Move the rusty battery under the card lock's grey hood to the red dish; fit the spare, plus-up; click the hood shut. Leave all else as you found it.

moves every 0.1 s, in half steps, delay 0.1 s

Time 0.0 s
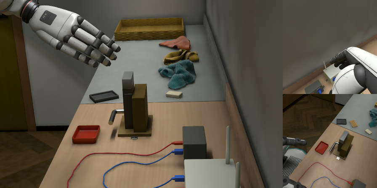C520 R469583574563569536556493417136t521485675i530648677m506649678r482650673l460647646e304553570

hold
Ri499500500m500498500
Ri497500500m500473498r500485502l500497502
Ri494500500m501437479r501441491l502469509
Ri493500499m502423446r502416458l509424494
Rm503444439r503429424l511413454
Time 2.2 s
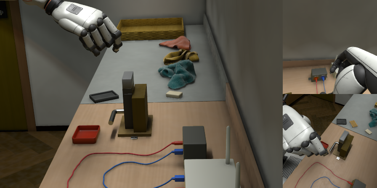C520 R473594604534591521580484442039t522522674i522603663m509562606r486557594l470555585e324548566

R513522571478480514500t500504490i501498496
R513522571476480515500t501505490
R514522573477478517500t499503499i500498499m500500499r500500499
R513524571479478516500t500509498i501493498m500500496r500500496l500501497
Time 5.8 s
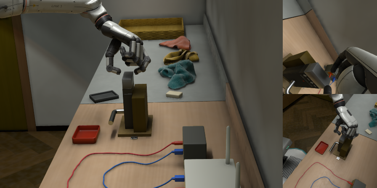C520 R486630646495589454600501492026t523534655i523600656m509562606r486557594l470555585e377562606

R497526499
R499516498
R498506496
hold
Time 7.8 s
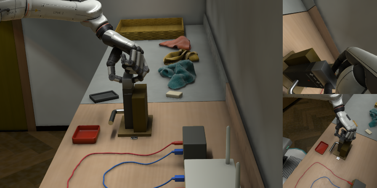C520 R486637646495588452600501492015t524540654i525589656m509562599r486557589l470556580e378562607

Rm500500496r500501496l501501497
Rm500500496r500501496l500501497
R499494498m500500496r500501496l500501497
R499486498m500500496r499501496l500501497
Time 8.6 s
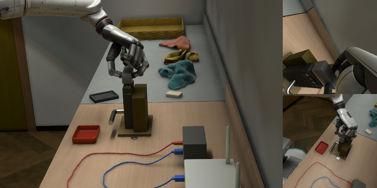C520 R486631646496588452600501492015t524540655i525589657m509563590r486559580l469559573e378562606

R483466506m500501499r500502499
R462484517500496500500
R441498529500492500500
R422514542500488500500
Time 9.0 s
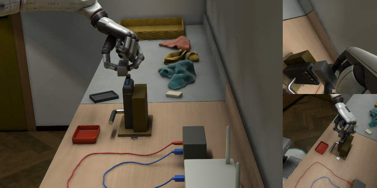C520 R480626649496588452600501494015t524540655i525589657m509564589r486561580l469559572e375560606

R417530549500486500500
R422546551500484500500
R430558549500484500500
R441570544501486502500
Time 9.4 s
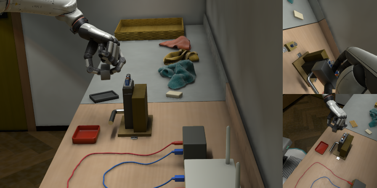C520 R462636661504587452600500507015t524540655i525589657m509564589r486561580l469559572e365556605

R450580540501486502500
R463592534501484502500
R474594530503484501500
R481598522503486501500
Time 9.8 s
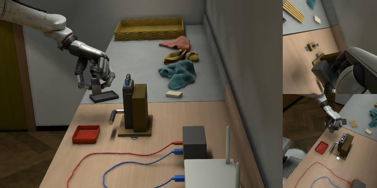C520 R455652669508587452599500517015t524540655i525589657m509564589r486561580l469559572e364557608

R489594514502486499500
R494584507502488499500
R496566502503492501500
R497548499
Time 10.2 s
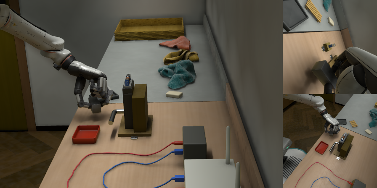C520 R453672672513587452597500526015t524540655i525589657m509564589r486561580l469559572e366560614

R499534498
R499524498
R499516498
R499506498
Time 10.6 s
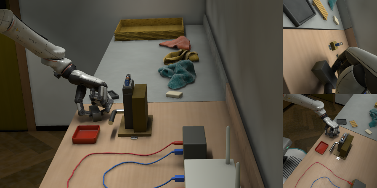C520 R453679672513587453596500527015t524540655i525589657m509564589r486561580l469559572e367563616

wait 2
R499500498t502516494i503484493
Rt501505498i501495498
R499498498t500499500i500501500
Rt500498500
Rt500498500i500502500
Rt500498500i500502500
Rt499494502i499508500m500499503r500499502l500499502
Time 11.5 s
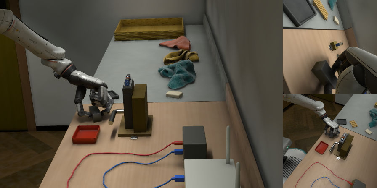C520 R453680673513587453596500527019t524537655i525591657m509564589r486561580l469559572e368563617

Rt499494500i499508500m500499508l500499504
Rt500498500m500500510r500497509l500498504
Rt500502499m500500509r500498506l501498508
R499496498m500499508l501499505
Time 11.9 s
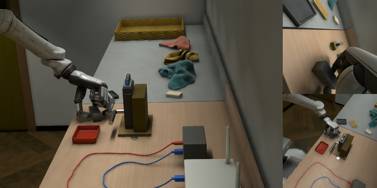C520 R453680672513587453596500527028t523532655i524599657m509563598r486558585l469557576e368563617

R499486498m500499506r500500503l501500504
R499468498t501506500i501495500m500499504r500499506l501499504
R499446498m500500502r500499506
R500424496499504498500i501494500
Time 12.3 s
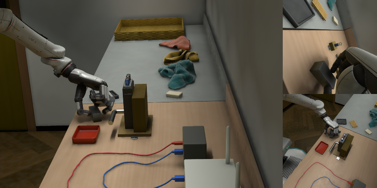C520 R453677672513587453596500527024t524535655i524598657m509562605r486558590l469556582e367562615

R503408492499510498500t500502500i500495500
R506398489501512497500i500495500
R511396482501514497500t500502500
R519398474499516498500t500503500
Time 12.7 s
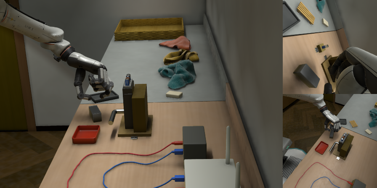C520 R454656671511588453598498520015t524540655i525591657m509562605r486557594l470555584e363557608

R529404467499518498500t500499499
R541412459499516498500t501503498i501495498m500500498r500500498l500501499
R552422454499516498500t500502500i500499500m500500501r500501500l500501500
R563432451499516498500t500502501i500501500m500500501r500500501
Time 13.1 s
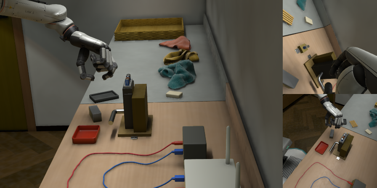C520 R459638665507588453599497510013t524542654i525589657m509562605r486557593l470555584e363556605

R573450449499516498500r500500501l500500501
R580466448499516498500i500501500
R580486453499514498500
R569504459498510496500
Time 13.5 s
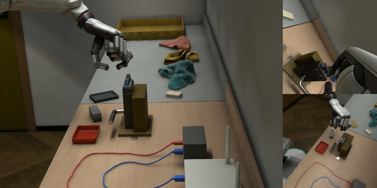C520 R474627654502588453600497498011t524544655i525590657m509562606r486557594l469556585e370558605

R549522473498506496500
R526534486
R510538493
R500536496
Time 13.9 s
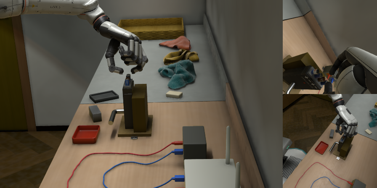C520 R486632648500588452600496492011t524544655i525590657m509562606r486557594l469556585e377562607

R497526499
R497516499
R497506499
hold
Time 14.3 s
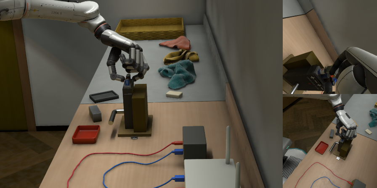C520 R486637648500588452600495492011t524544655i525590657m509562606r486557594l469556585e377562607

hold
Rt500504500i500496500
Rt500505500i500495500
Ri500495500
Rt500503500i501495500
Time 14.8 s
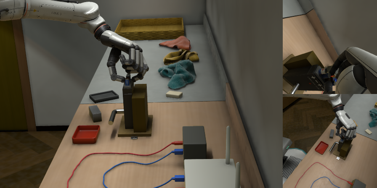C520 R486637648500588452600495492006t524547655i525586657m509562606r486557594l469556585e377562607

Rt500498500i501495500
Ri501495500
Ri500495500
Ri500495500
